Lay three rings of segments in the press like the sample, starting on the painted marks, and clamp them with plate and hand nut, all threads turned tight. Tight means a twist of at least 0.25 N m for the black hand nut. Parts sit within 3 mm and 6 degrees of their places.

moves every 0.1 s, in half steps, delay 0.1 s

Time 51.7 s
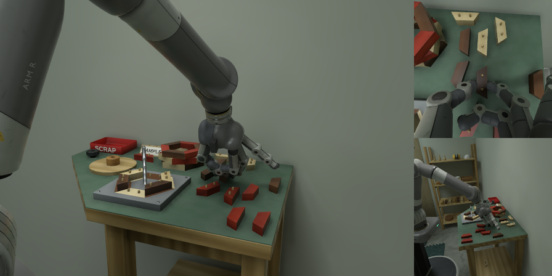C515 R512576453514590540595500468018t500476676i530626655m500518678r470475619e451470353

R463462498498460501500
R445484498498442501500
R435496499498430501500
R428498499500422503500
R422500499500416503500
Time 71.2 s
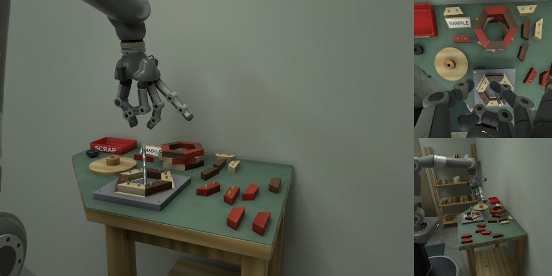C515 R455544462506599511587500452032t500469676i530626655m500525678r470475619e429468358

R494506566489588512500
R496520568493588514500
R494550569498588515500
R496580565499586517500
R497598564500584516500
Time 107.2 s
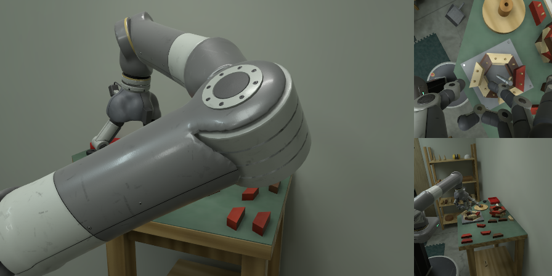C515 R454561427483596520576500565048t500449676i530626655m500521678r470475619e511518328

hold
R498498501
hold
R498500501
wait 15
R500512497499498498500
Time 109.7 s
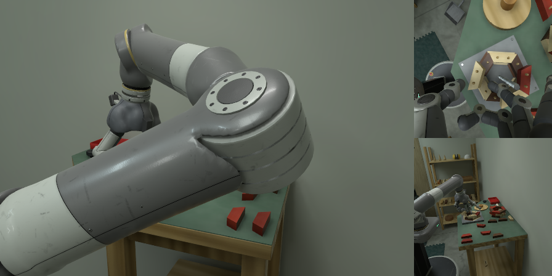C515 R454567427483597520575500566048t500449676i530626655m500521678r470475619e512520328

R500516500
R500510500
hold
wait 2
Rt500517501
hold
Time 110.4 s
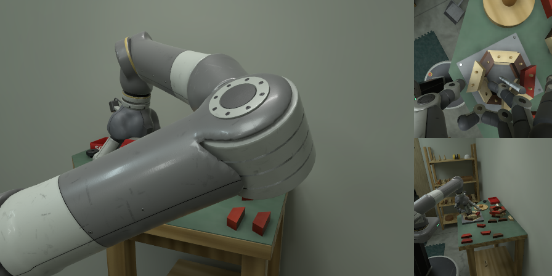C515 R454570427483597520575500566048t500449676i530626655m500521678r470475619e512521328

Rt500517500
Rt500515499
hold
hold
hold
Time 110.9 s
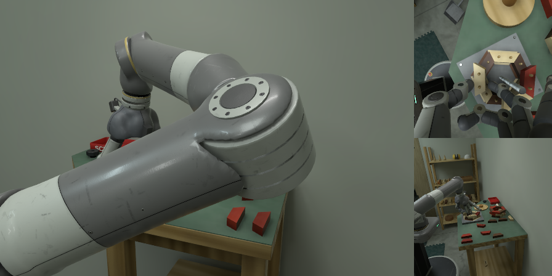C515 R454570427483597520575500566027t500470676i530626655m500521678r470475619e512521328

hold
hold
Rt500491500m500502500
Rt500486500
Rt500489500
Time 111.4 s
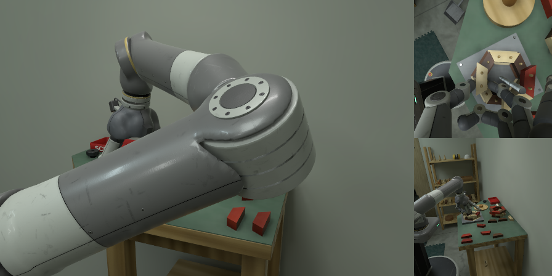C515 R454570427483597520575500566025t500472676i530626655m500521678r470475619e512521328

Rt500498500
Rt500504500
hold
hold
Rt500502500
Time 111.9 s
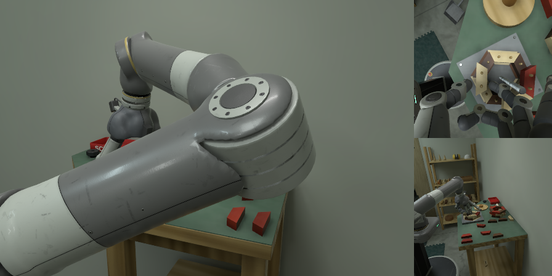C515 R454570427483597520575500566034t500465676i530626655m500522678r470475619e512521328

hold
hold
R500484500e498498507
R500466500498500501500
R500444500
R500432500
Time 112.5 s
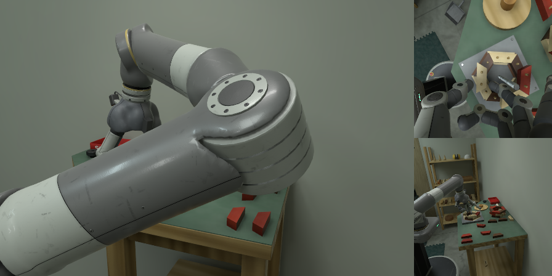C515 R454565427483597519576501566032t500467676i530626655m500522678r470475619e512520328

R508446501499508498500
R524470503500522500500e491484489
R551488506500548500500e493492477
R576498508500572500500e488488465
R590500509500584500500e482480465
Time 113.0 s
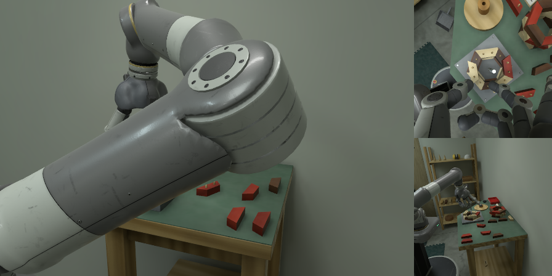C515 R462554428489597523590501543032t500467676i530626655m500522678r470475619e508513325

R594502513500590497500e480474475
R594514513500592497500e481474487
R595528515500592497500e485478498
R594554513500588497500e495490510
R583574513500580497500e505502517
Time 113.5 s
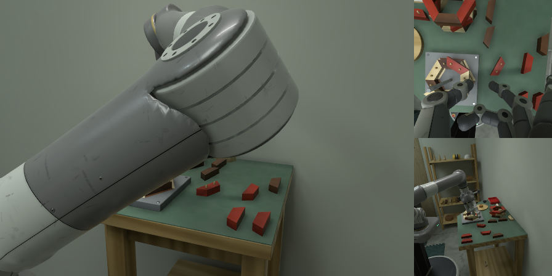C515 R489559431510597523591500459032t500467676i530626655m500522678r470475619e504508320

R559564510502556499500
R532544504502530499500
R513522502500512497500
R503508500
hold
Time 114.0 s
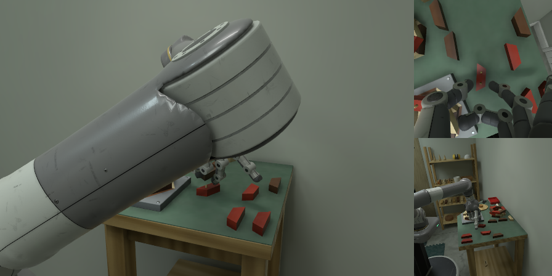C515 R501571433518597518570500429032t500467676i530626655m500522678r470475619e505509323

R500500497500500500500
hold
hold
R498500501
hold
hold
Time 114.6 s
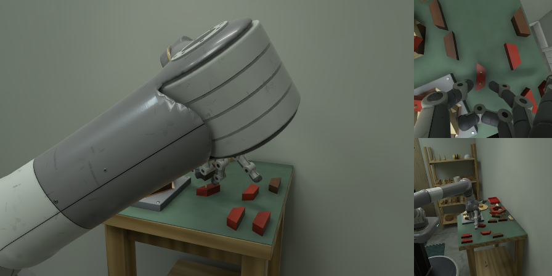C515 R500572433518597518570500429032t500467676i530626655m500522678r470475619e505509323

R498498501
hold
hold
R500508500
R500518500
R500524500
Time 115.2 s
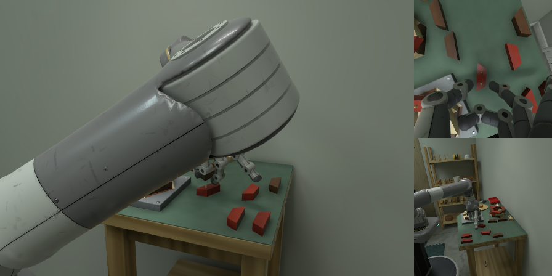C515 R500572433518597518570500429032t500467676i530626655m500522678r470475619e505509324

R500526500
R500522500
R500518500
R499510498
R499504498e507510496
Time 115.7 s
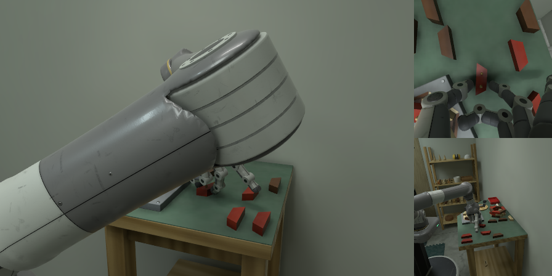C515 R500578433518597518570500429032t500467676i530626655m500522678r470475619e507511324

Re506510498
hold
R500500500
hold
hold
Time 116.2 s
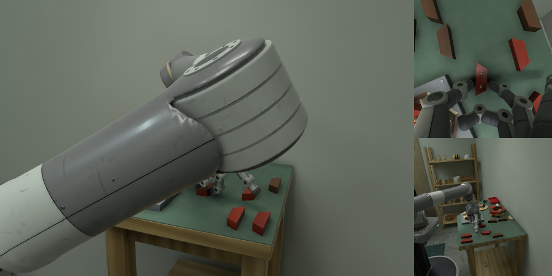C515 R500579433518597518571500429032t500467676i530626655m500522678r470475619e507513324

R502500499
R500500500t500506500m500488496
R500500500
R498500501m500488496
Rt500504500m500490497
Rt500506499m500489496
Rt500509499
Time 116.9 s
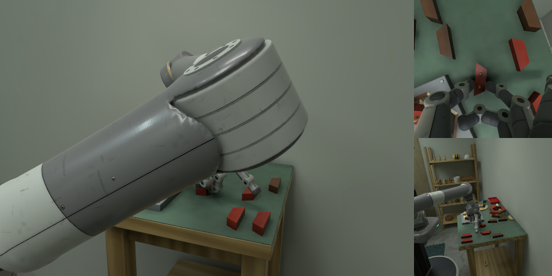C515 R500579433518597518570500429020t500470676i530626655m500514676r470475619e507513324

Rt500512498
Rt500514497
Rt500515495
R502500499t500515494m500489496
hold
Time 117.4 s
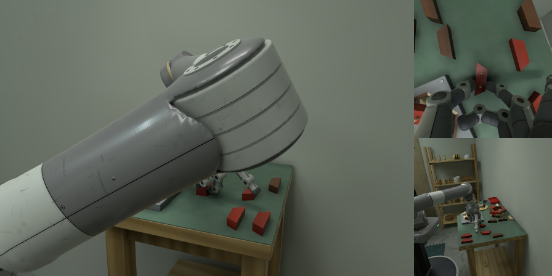C515 R500579433518597518570500429019t500474677i530626655m500515676r470475619e507513324

R502500499
hold
hold
R500490500
R497472500503498500500
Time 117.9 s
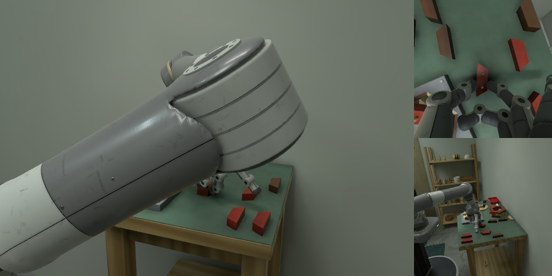C515 R501579433518597518571500429018t500476675i530626655m500518677r470475619e507513324

R490438501
R476406500500494500500
R441390506500486500500e468450512
R413390510500480500500e469454522
R397408513499476498500e470460529
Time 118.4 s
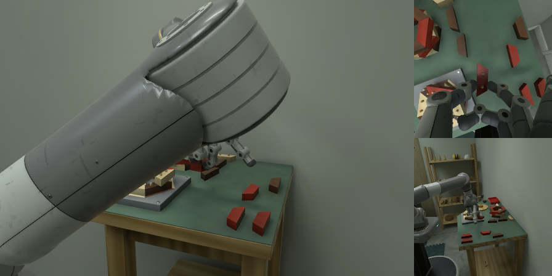C515 R494560433517596520574501433018t500476675i530626655m500518678r470475619e502504323

R389434512497474500500e475468532
R389466513498474501500e486480536
R391492513501474502500e496490538
R391516513501474502500e501500544
R397534510500474500500e505508549
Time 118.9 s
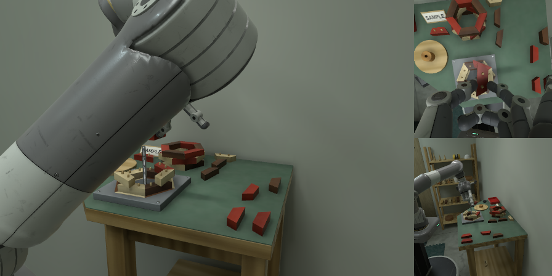C515 R464545437513596523588500453018t500476675i530626655m500518678r470475619e496496332

R419560507498480501500
R447578506500488503500
R476568503501494502500
R493546501
R499522498
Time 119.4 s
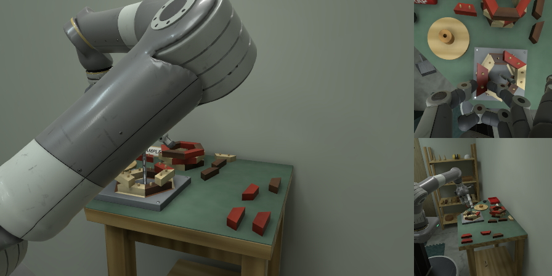C515 R445560439509596525594499467018t500476675i530626655m500518678r470475619e498499343

hold
hold
hold
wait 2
R503500500
hold
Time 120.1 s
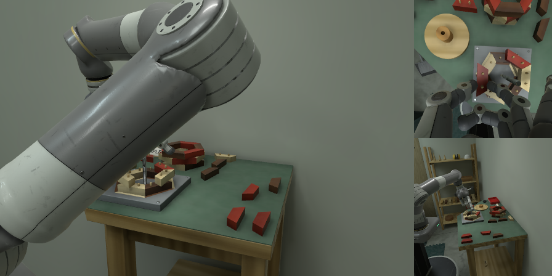C515 R445562438509596525594500467018t500476675i530626655m500518678r470475619e499501343

hold
hold
R501508502
R505518503e510512505
R507520502
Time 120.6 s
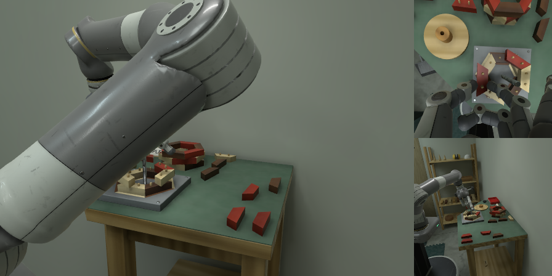C515 R446563439509596525594500467018t500476675i530626655m500518678r470475619e499501343

R506516498
R505512496
R507510496
R507506499
R504506499
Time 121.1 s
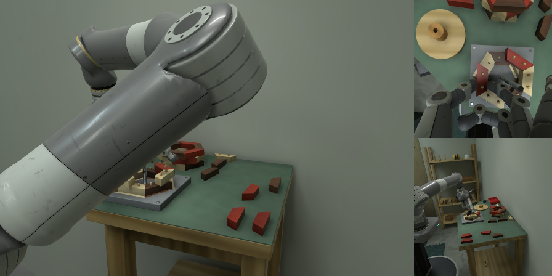C515 R447567438509596525594500467018t500476675i530626655m500518678r470475619e501503343

R502508499
R500508500
R500506500
R502506499
hold
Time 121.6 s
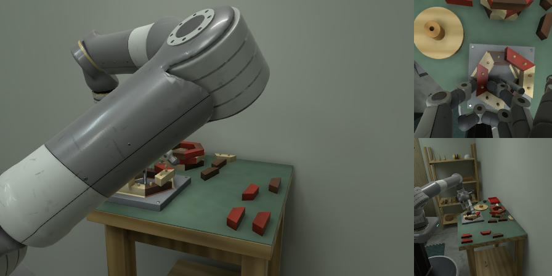C515 R448569438509596525594500467018t500476675i530626655m500518678r470475619e502504343

hold
Rt500490500m500505500
Rt500487500m500507500
Rt500488499m500507499
Rt500490499m500505500
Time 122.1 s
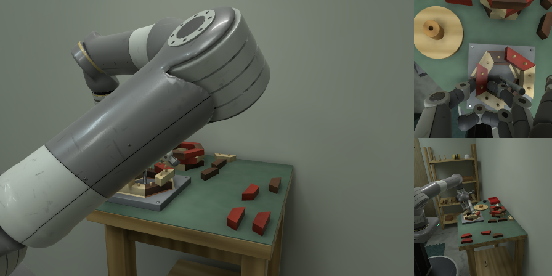C515 R448570438509596525594500467026t500471675i530626655m500520677r470475619e502504342

Rt500499500m500501500
R500500500t500502501m500499501
Rm500498501
Rt500503501
R498500501
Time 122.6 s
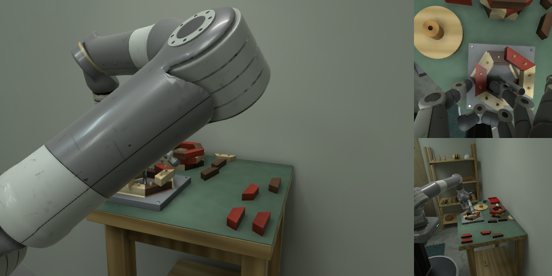C515 R448570438509596525594500467035t500465675i530626655m500524678r470475619e502504342

hold
hold
hold
R500484500
R500466500
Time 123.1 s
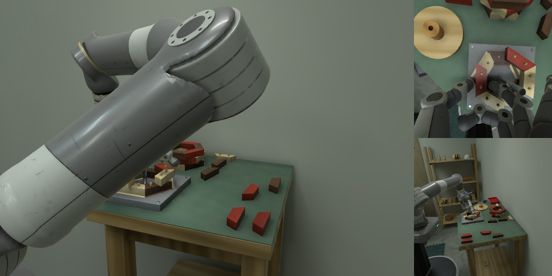C515 R448570438509596525594500467032t500467676i530626655m500523678r470475619e502504343

R500438500501502502500e488482492
R501418507500506503500e477472499
R499424533498524501500e457456524
R495444558499544498500e441446554
R494470575499558498500e436450572
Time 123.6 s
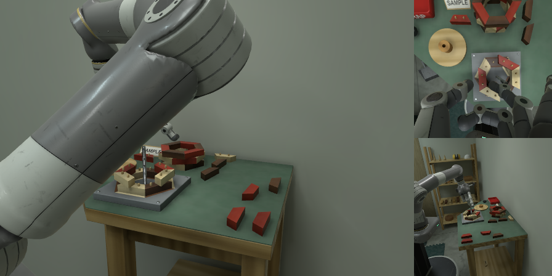C515 R448552443511597524589501455032t500467676i530626655m500523678r470475619e496497343

R496490581500562500500e428454579
R496498581502562499500
R496500578502560499500
R496502575502556499500
R498506574502556499500e463520591
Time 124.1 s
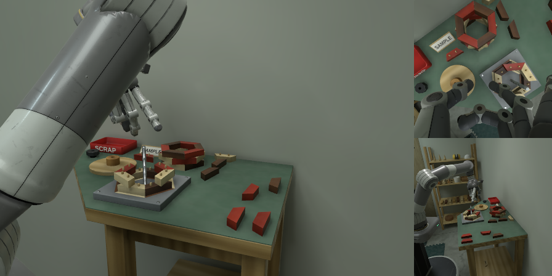C515 R447549464522597512550500413032t500467676i530626655m500523678r470475619e477486365

R498520576502558499500e482550607
R499540581502562499500e487570615
R496550581502560499500e483578611
R497554569500552500500e477572592
R498554558500544500500e473558572
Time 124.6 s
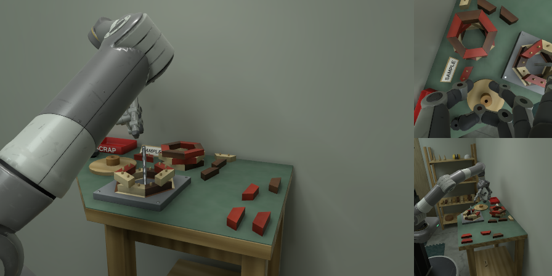C515 R446558485525597498495499400032t500467676i530626655m500523678r470475619e469500394

R499552554502540499500e476564566
R500548548502536499500e487580562
R502542538502528499500e493576549
R501530523502518499500e497552530
R499512508
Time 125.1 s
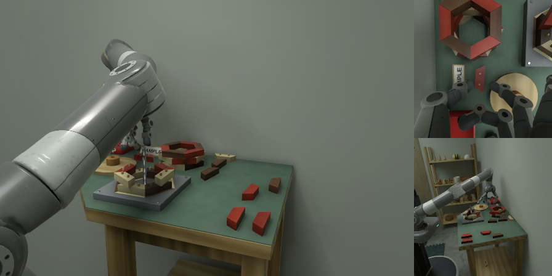C515 R446571498523597489462499408032t500467676i530626655m500523678r470475619e463519413

R501502502
hold
hold
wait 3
R499498498
hold
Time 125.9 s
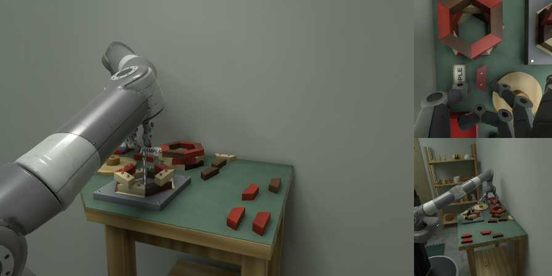C515 R446571498523597490461500408032t500467676i530626655m500523678r470475619e463522414

R497500500
hold
R498502501
R498508501
R498516501e510522505
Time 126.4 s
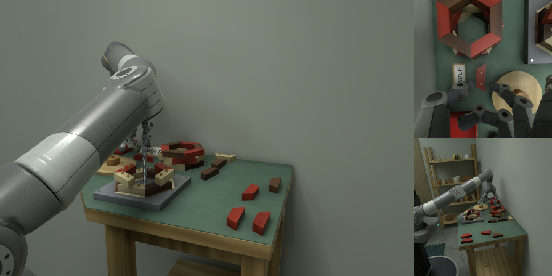C515 R445571498524597490461500408032t500467676i530626655m500523678r470475619e462522414

R500522503e512532508
R500528500e517534504
R499524498e514528504
R500518500e508520503
R500512500
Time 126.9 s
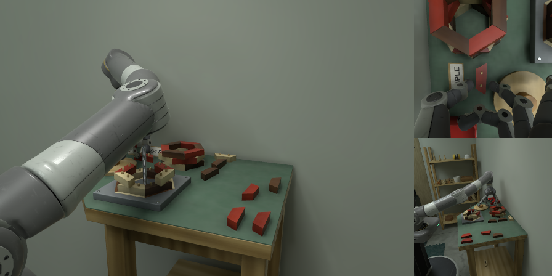C515 R445577499523597490461500408032t500467676i530626655m500523678r470475619e466529416

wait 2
R500500500
hold
R502500499
R502500499t500506500m500492500
Rm500488496
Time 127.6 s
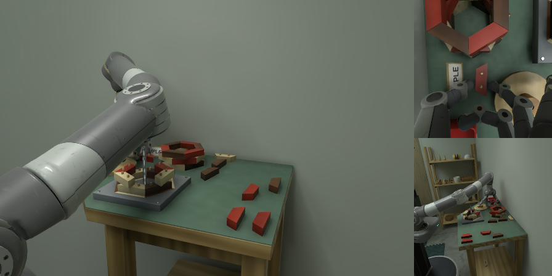C515 R445579499524597490461500408032t500467676i530626655m500523678r470475619e466530416

Rm500488496
R498500501m500487495
Rt500504500m500488495
Rt500507500m500487494
Rt500510500
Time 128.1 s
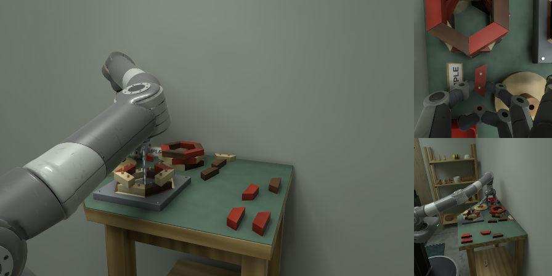C515 R445579499524597490461500408020t500470676i530626655m500513676r470475619e466530416

Rt500513498
Rt500516496
Rt500517494
hold
hold
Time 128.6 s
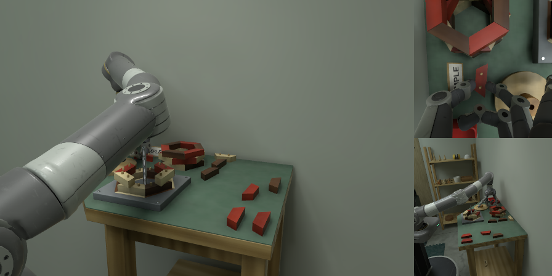C515 R445579499524597490461500408018t500473677i530626655m500515676r470475619e466530416

hold
hold
hold
R503500497
hold
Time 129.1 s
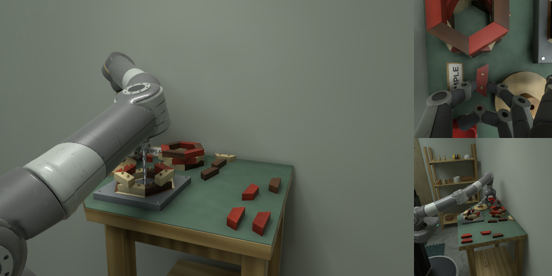C515 R445579499523597490461500408018t500475676i530626655m500517676r470475619e466530416

hold
hold
R500490500
R502474499502500499500
R502440487502496499500
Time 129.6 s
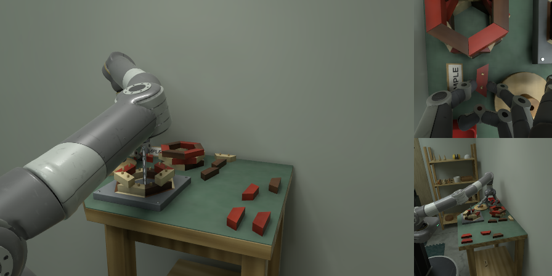C515 R446579499523597490461500408018t500475676i530626655m500517676r470475619e466530416

R505408469500492500500
R512384431500486500500e529424442
R520378398500478500500e555418414
R525386380500474500500e561418396
R523402374498474501500e557428389
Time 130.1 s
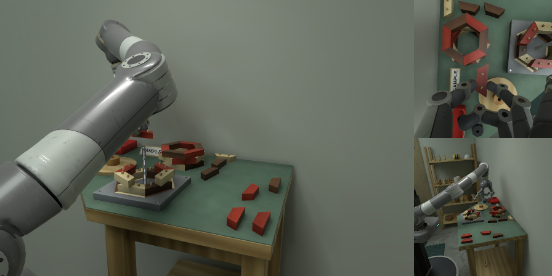C515 R448553485525597494471501404018t500475676i530626655m500517676r470475619e472513403

R520438374497472500500e560452392
R522470374497472500500e564476396
R524492375496474501500e566494397
R524506373496472501500e566508397
R524536373497472500500e573534401
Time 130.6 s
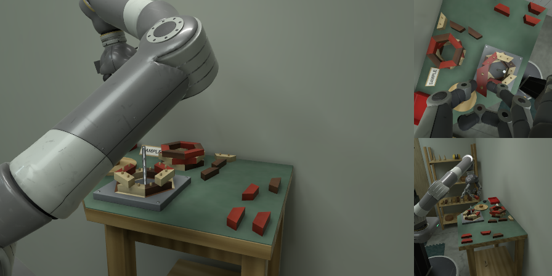C515 R454538451526597501498502400018t500475676i530626655m500517676r470475619e491503373

R524568378497474500500e577562412
R519590403496480501500e567576436
R513594436496486501500e552578465
R505576469
R501548489497498500500
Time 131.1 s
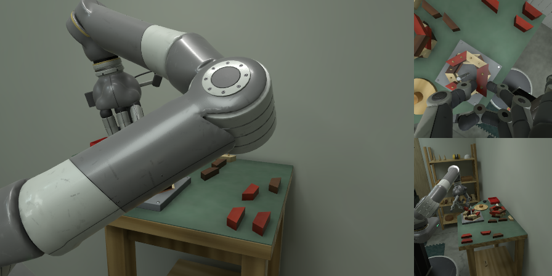C515 R460556423526596507520501402018t500475676i530626655m500517676r470475619e510519353

R499522498
hold
hold
hold
hold
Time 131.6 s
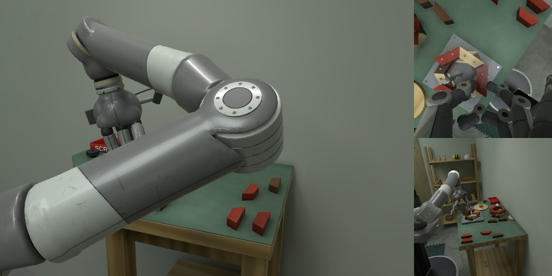C515 R460563421526596506521500402018t500475676i530626655m500517676r470475619e512524353

hold
hold
R498500501
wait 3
R502506499
R504514499
R503518500
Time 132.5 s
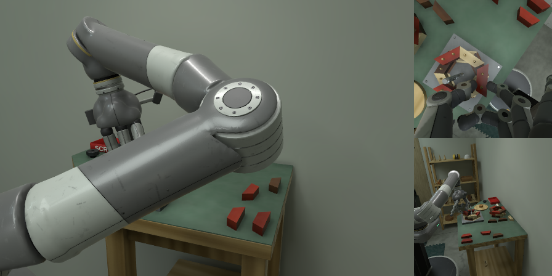C515 R460564421526597506521500402018t500475676i530626655m500517676r470475619e512524353

R498518504
R497514508
R498510510
R500506506
R500504503
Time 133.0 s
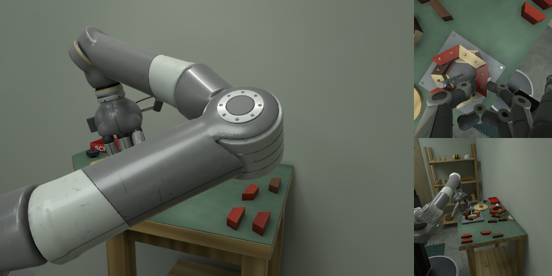C515 R460568423526597505521500402018t500475676i530626655m500517676r470475619e513527355

R501506502
R500508500
R500508500
R500506500
R500504500
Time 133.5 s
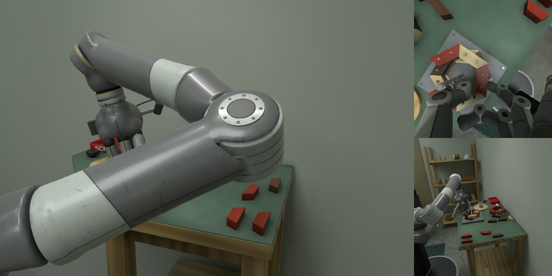C515 R460570423526596506521500402018t500475676i530626655m500517676r470475619e513528355

hold
hold
Rt500490500m500507500
Rt500487499m500509500
Rm500514504
Rt500490499m500514503
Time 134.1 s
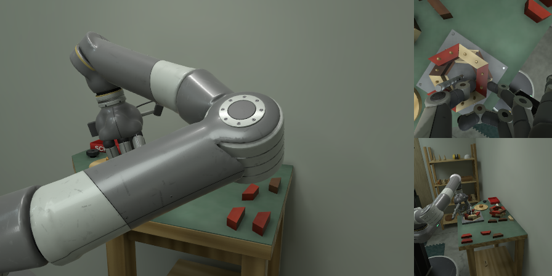C515 R460570423526597506521500402027t500470676i530626655m500520676r470475619e513528355

Rt500499500m500514503
Rt500503501m500514502
Rm500514502
Rm500515501
Rt500502500m500515500
